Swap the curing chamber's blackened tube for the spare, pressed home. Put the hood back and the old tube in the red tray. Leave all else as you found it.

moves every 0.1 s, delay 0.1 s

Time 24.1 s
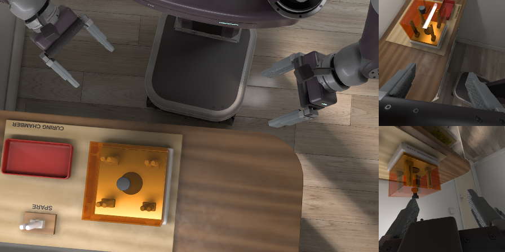C584 R449759307556564447569501573094e425653343 L539745288434573481491517598094e562642328

hold
B503496505
B510485519
R499500500 B520472535
B527462548
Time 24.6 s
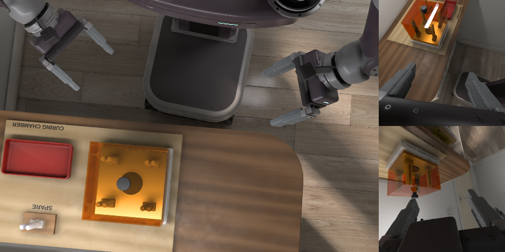C584 R449758304557564449566502575094e423653340 L539745288434572479488518598094e561642328

B531458554
L495499497 B529460552
B524467541
L507500502 B514480525
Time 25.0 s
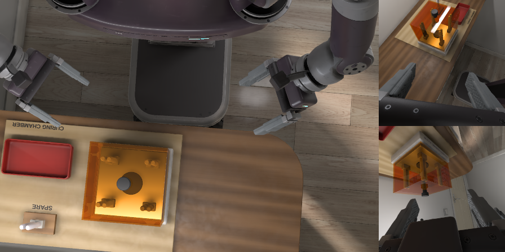C584 R437759286565564458554500584094e409654319 L528745282439573470474517595094e548642327

hold
hold
hold
hold
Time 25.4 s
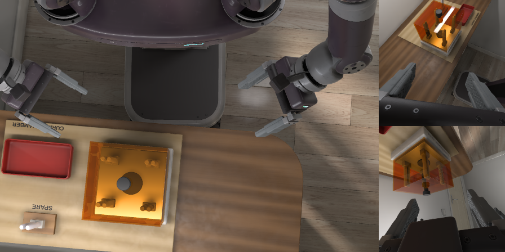C584 R438759283565564460552501586094e407653313 L530745283439573468471517594094e544642326

hold
hold
hold
hold
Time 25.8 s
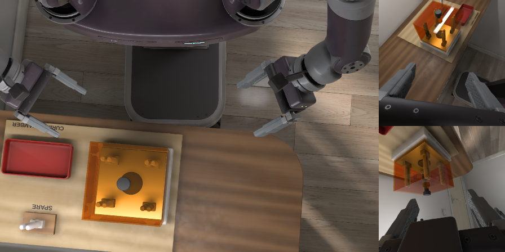C584 R437759283565564460552501586094e406653313 L529745282439573468471517594094e544642326

hold
hold
R499499500501497502500 L495501498500499500500
R498499499501492505500 L487503493501498500500
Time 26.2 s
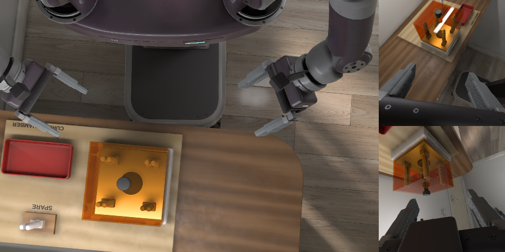C584 R438759283565564460552501586094e406653313 L529745282439573468471517594094e544642326

R497499498503485509500 L476507487502497501500
R495498498504478514500 L467510482503496501500
R493498496504473517500 L460511477503495501500
R492498496503471519500 L456512475503494501500
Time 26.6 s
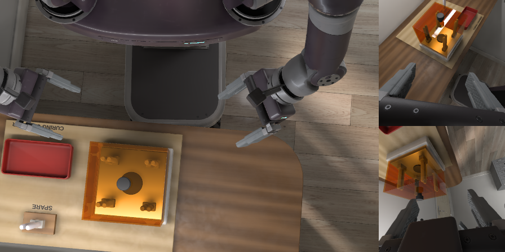C584 R436758282562576479528503596094e412650311 L518749276441574468466514593094e541643323

R491497495502470520500 L454513475503494502500
R490497495500470521500 L453513476503493502500
R490497494498470522500 L453512476503493502500
R490497493496471521500 L454512476503494502500
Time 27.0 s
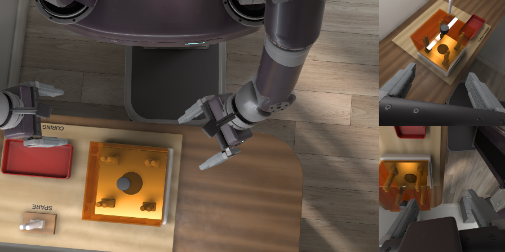C584 R432758280541591504484503599094e422646309 L499755266443575467458508590094e534647314

R489497492494471520500 L454512476503494502500
R489497491492471520500 L454513476503494502500
R490498491490470519500 L457512478503494501500
R490498490488470518500 L462510481503495501500
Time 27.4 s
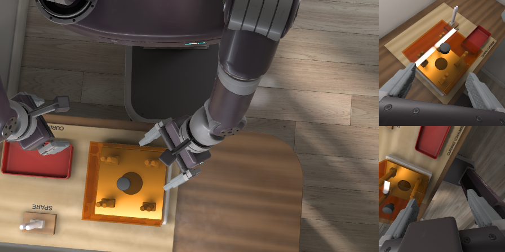C584 R427757276510599506444501583094e430643311 L480761255445576466450503587094e523654305

R490498489487470517500 L472506486502496501500
R492498489487470515500 L482503491
R493498488486469513500 L492501496500499501500
R494498487485469511500
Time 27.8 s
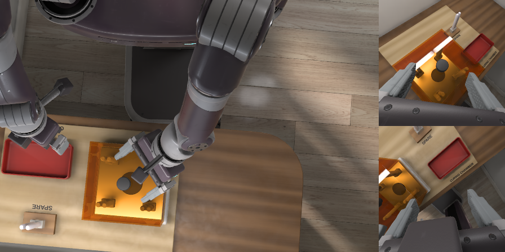C584 R423757271488598486414497551094e435641315 L469764250446577466446500584094e515658300

R495498487485468509500
R496499488486467508500
R497501489487466506500
R497502489487466504500e492512508
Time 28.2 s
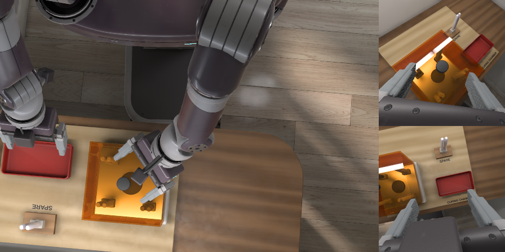C584 R421757265489591461401492507094e435644323 L469764250446577466446500584094e515659300

R497502488489466502500
R497502488490466501500
R499504489492465499500
R499505491494464498500
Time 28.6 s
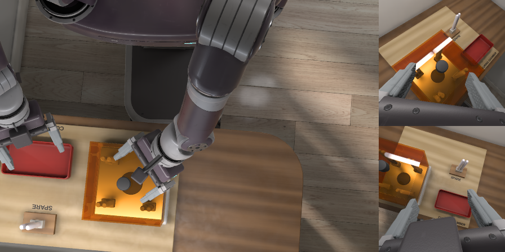C584 R420758260512584447409487460094e429648321 L469764250446577466446500584094e515659300

R500506493497464497500
R500507495499464497500
R499508496502464497500
R499508498504465497500
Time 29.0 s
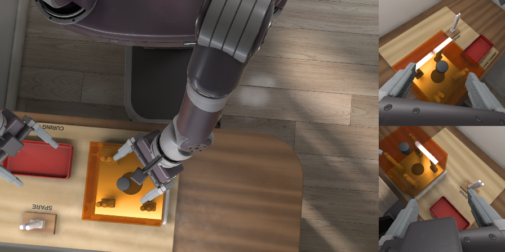C584 R420761256542581458441489420094e415652308 L469764250446577466446500584094e515659300

R498508499506467498500
R498508500507471499500
R499505500506478499500
R500502501503486499500
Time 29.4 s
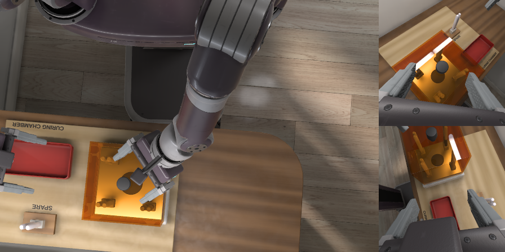C584 R419764255557581485478497403094e408660297 L469764249446577466446500584094e515659300

R501500501501494500500
R501500502
hold
R501499501
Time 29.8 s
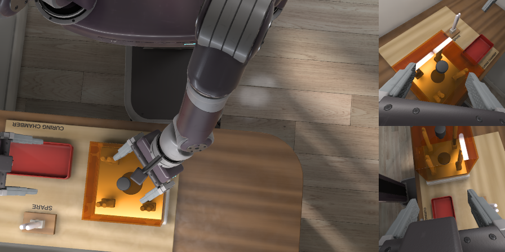C584 R418765255559581495491500400094e407663293 L469764250446577466446500584094e515658300

hold
hold
R502498501
L502498502
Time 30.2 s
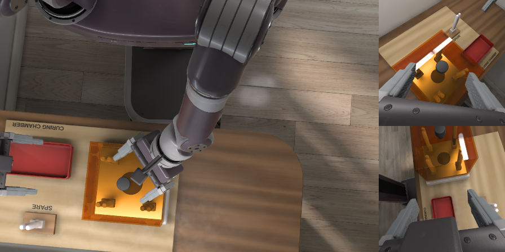C584 R418765255558581494490500400094e407663293 L469764249446577466446500584094e515659300

hold
hold
hold
L499503500499499500493
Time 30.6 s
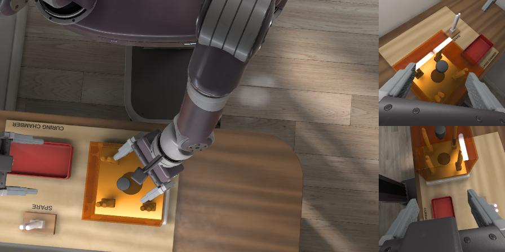C584 R418765255558581494490500400094e407663293 L469764250446577466446500584094e515658300

L496507498499499500472
L492514496500500500500
L489519494500500500489
L488519493
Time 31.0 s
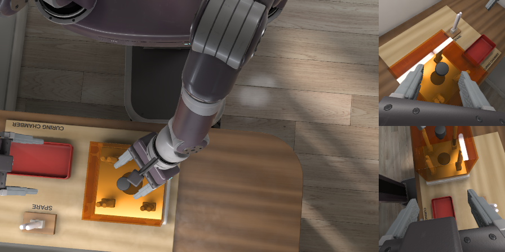C584 R418765255558581494490500400094e407663293 L467768248446577465446500584055e513661298

L489517494500500501497
L492512496
L496508498
L499503500
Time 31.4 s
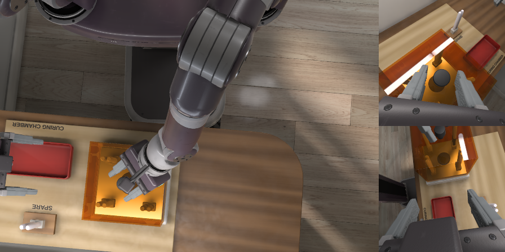C584 R418765255558581494490500400094e407663293 L462775245446576465446500584052e509668294

hold
L501499501
L501499501500500500488
hold
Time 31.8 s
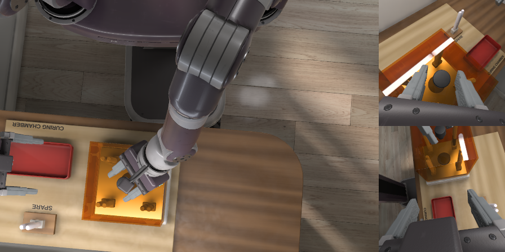C584 R418765255558581494490500400094e407663293 L462776245446576465446500584050e508669293

hold
hold
L501499501499500500460
hold
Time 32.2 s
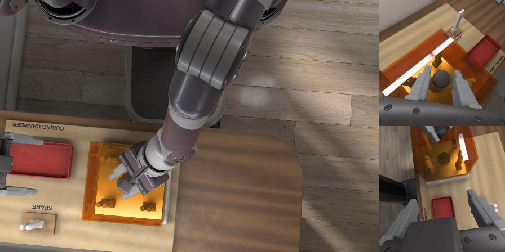C584 R418765255558581494490500400094e407663293 L462776245446577465446500584029e508669293

hold
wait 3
L501494501
L501487502
L501475501
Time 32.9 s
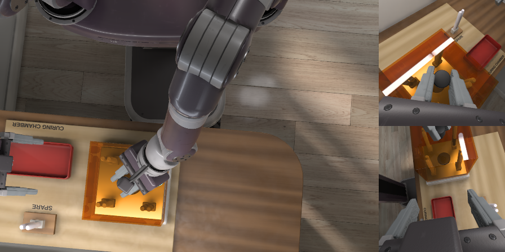C584 R418765255558581494490500400094e407663293 L462776245446577465446500584029e508669293

L502466502
L502455501
R503499501 L501448501
R507498499 L502444501500500500500
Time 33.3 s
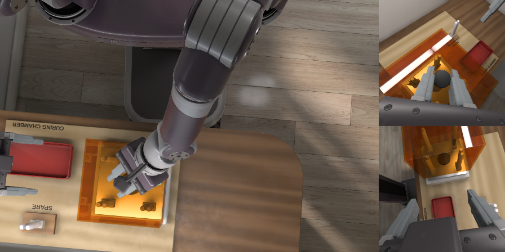C584 R418765255559581494490500400094e407663293 L462760246446577465446500584029e511659299

R514497496500500500494 L507444501
R526496491 L524457500
R537495486500500500494 L541472499
R546497482 L553487498
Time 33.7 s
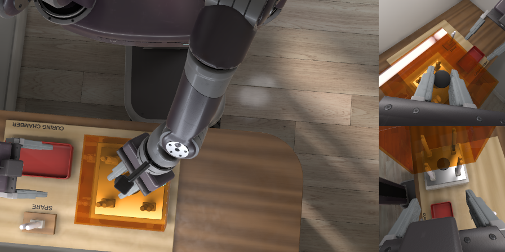C584 R426764252559581495491501400082e411662292 L468741246446577465446500584029e517646308

R550500480499500500494 L558496498
R550507480 L558500498
R549512480499500499495 L558501499
R547518481 L557501499
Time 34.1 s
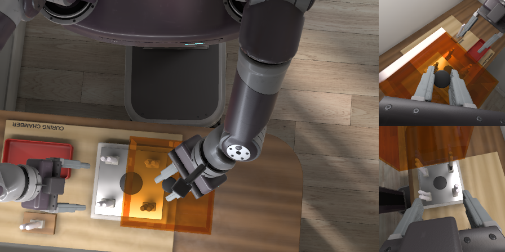C584 R446766243558581495491500400071e421663287 L491740244445576465446499584029e527643310

R544522482499500500496 L556501499
R541524484 L551501499
R536522486 L544501499500499499500
R525517490 L532500500
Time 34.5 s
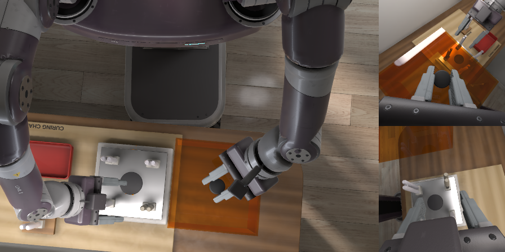C584 R464775236558581495491500400067e432670279 L512741243445576465446499584029e537644309

R514510494 L520499501
R506504498499500499500 L508498501
hold
hold
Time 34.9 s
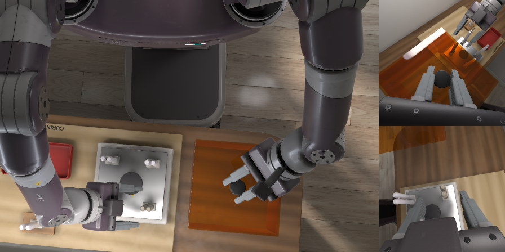C584 R470780233558581495492500400067e436675275 L520741243446577465446500584029e540644308

hold
hold
hold
R499499502
R498499502 L499498502
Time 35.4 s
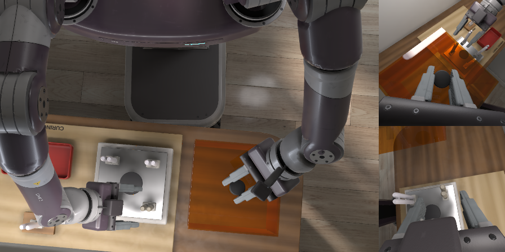C584 R469780233559581495491500400067e436675275 L520741243446577465445500584029e540644308

hold
hold
hold
R504505500500500500489
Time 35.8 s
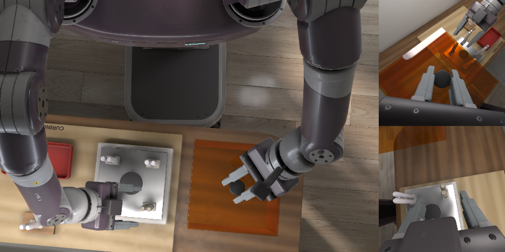C584 R469780233559581495491500400067e436675275 L519741243446577465445500584029e540644308

R508512499500501500470
R513519498
R516522498500501500496
R514520499
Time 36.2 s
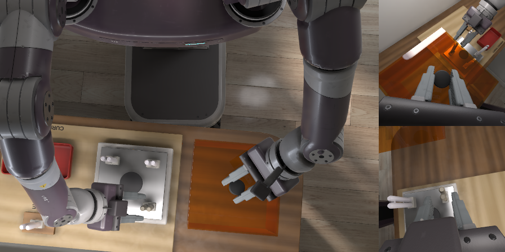C584 R472784233559581495491500400037e438679273 L519741243446577465445500584029e540644308

R510513500
R505506500
hold
hold
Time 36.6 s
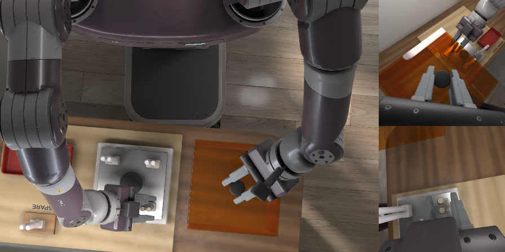C584 R477791232558581495490500400033e441685271 L520741243446577465445500584029e540644308

R499499502500500500488
hold
hold
hold
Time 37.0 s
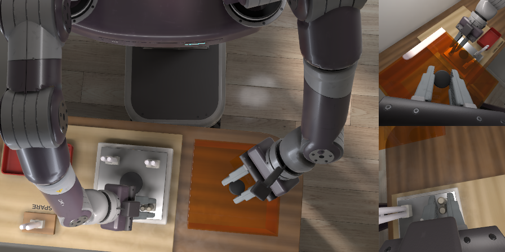C584 R477791232558581495490500400021e441685271 L519741243446577465445500584029e540644308

R500499501500500500479
hold
hold
hold
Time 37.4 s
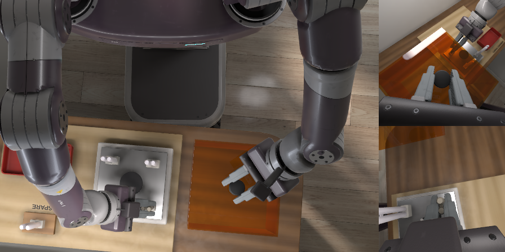C584 R477791232558581495490501400012e441685271 L519741243446577465445500584029e540644308

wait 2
R500494502
R500489502
R499487502
R499489501
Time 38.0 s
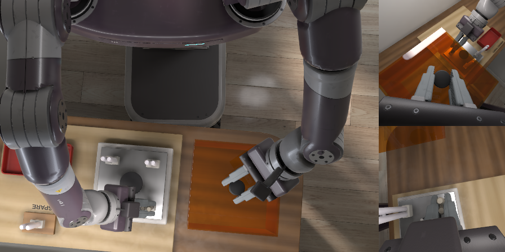C584 R477790232558581495490500400012e441683272 L519741243446577465445500584029e540644308

hold
hold
R500499501
hold
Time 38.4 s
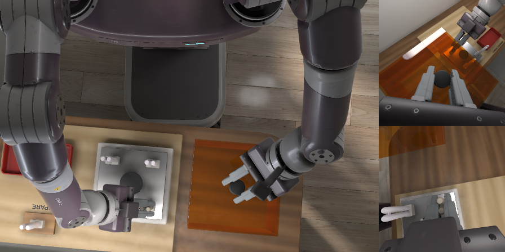C584 R477787232558581495490500400012e441681272 L519741243446577465445500584029e540644308

R500498502499500500508
R500493502
R499485501500500500500
R499472501
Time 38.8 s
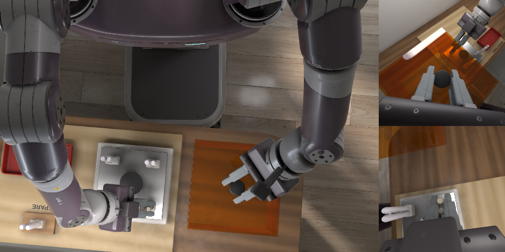C584 R477786232558581494490500400012e441680273 L519741243446577465445500584029e540644308

R499460502
R499450502
R496448503
R484452508500500501500
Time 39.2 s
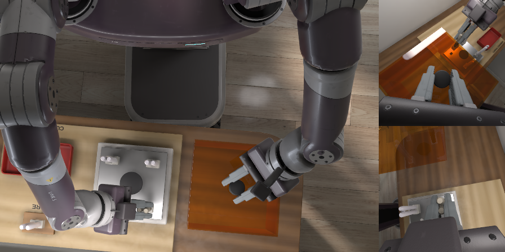C584 R476771232558581494490500401012e441670279 L519741243446577465445500584029e540644308

R470462513501500503500
R458477517501500504500
R450491520501499505500
R447500522501499506500
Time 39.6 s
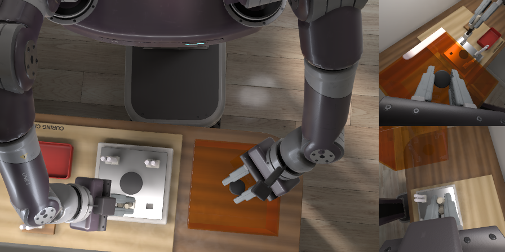C584 R466755236556583494490500401012e436658288 L520741243446577465445500584029e540644308

R447505522501500507500
R448510522501500507500
R449515521501500508500
R450521521501500509500
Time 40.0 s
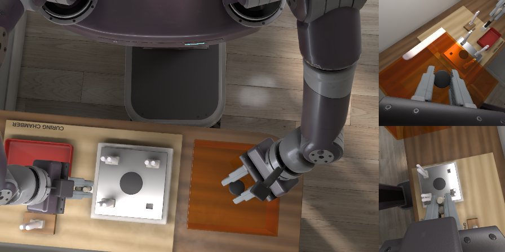C584 R445757244549587495490500401012e427655293 L519741243446577465445500584029e540644308

R452527520501500509500
R455532519501500509500
R457535517501500509500
R458535517501500509500
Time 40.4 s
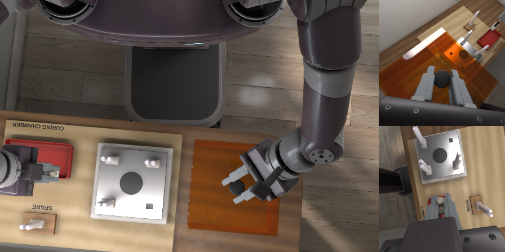C584 R425768252539592496490500401012e418658293 L519741243446577465445500584029e540644308

R458536518501500509500
R459536517501500510500
R461536516501500509500
R470535513501500507500
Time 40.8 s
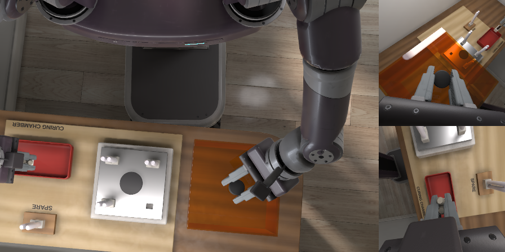C584 R410781258529596497490500400012e409666290 L519741243446577465445500584029e540644308

R481534509500500505500
R495532505
R505529502
R515524501
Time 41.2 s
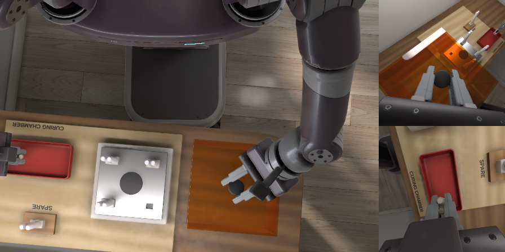C584 R400797262521598498490500400012e402676286 L519741243446577465445500584029e540644308

R521518500
R524518500500500500508
R522520499
R520524499500500499508
